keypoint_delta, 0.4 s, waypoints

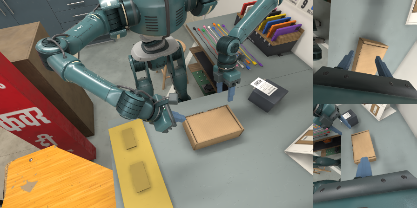R 48 499 294, 68 71 19, 26 1 -96, 0. L 251 576 452, 12 95 -29, 31 -32 -90, 64. Base. Camera 724, -6 81 58, 100 7 0

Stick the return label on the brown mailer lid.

R500500500499501504501501495 L565510570533481497525493464 B500500500
